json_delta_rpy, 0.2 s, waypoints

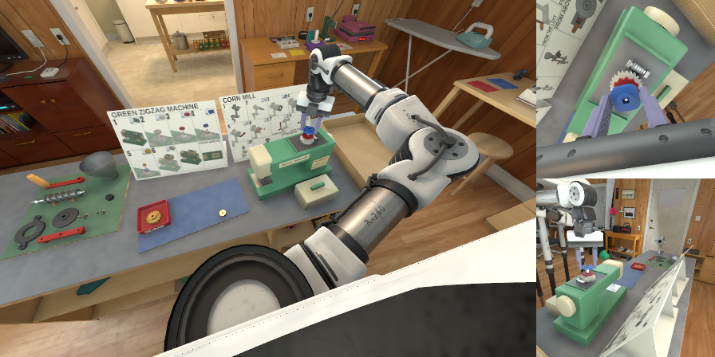R 719 -322 254, 0 0 -100, -62 -78 0, 41. Base. Camera 241 -21 671, 57 -17 -80, -29 -96 0

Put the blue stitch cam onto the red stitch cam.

{"arm": {"position": {"x": 0.0, "y": -0.1, "z": -10.3}, "grip": 0.29}, "base": {"forward": 0.0, "left": 0.1, "turn_left": 0.0}}
